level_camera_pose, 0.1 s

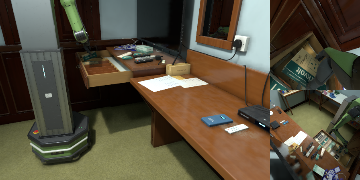R -466 430 1954, 34 93 15, -37 -2 93, 86, tips 15 -3 125, 24 99 126, 6 97 125, -11 43 56. Base. Camera 1226, 0 39 92, 100 0 0
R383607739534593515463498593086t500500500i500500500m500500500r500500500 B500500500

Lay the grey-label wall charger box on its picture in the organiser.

R383611739533593515463498593071t501518501i499494501m500486500
